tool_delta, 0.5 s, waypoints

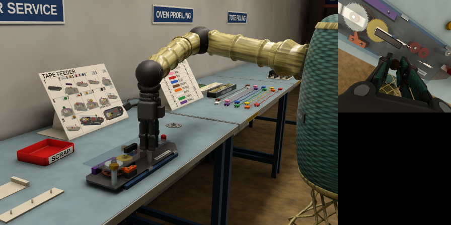R -58 396 1103, 0 100 0, 27 0 96, 22. Base. Camera 488, 0 25 97, 100 -2 0

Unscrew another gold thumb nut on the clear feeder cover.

R499501500500500390494 B500500500
